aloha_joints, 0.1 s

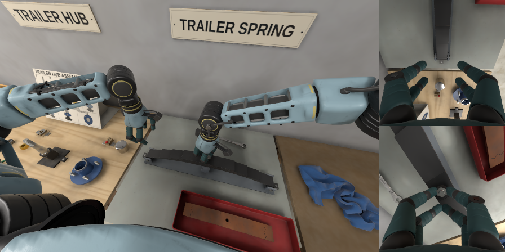R joints 114 8 -120 103 -70 60 112, 387 17 134, -1 0 -100, -87 49 1, 12, tips 18 -14 130, 19 14 131, -19 6 128, -19 -6 128. L joints 105 73 -99 127 96 -91 54, 380 260 210, 0 0 -100, -100 0 0, 56, tips 19 36 131, 19 -36 131, -19 -36 131, -19 36 131. Torso joints 710. Base. Camera 130 21 607, 63 15 -76, 23 -97 0
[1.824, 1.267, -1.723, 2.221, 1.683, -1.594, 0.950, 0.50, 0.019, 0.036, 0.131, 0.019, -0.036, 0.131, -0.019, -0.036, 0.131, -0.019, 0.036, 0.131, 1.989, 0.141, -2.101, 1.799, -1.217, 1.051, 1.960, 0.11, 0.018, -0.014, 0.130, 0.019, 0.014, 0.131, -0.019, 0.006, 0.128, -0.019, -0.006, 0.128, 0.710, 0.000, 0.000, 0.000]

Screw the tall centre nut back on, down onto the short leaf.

[1.824, 1.267, -1.723, 2.223, 1.683, -1.594, 0.952, 0.51, 0.019, 0.037, 0.131, 0.019, -0.036, 0.131, -0.019, -0.036, 0.131, -0.019, 0.036, 0.131, 2.026, 0.140, -2.144, 1.797, -1.174, 1.016, 2.364, 0.00, 0.018, -0.009, 0.129, 0.019, 0.006, 0.128, -0.019, 0.003, 0.127, -0.019, -0.003, 0.127, 0.710, 0.000, 0.000, 0.000]
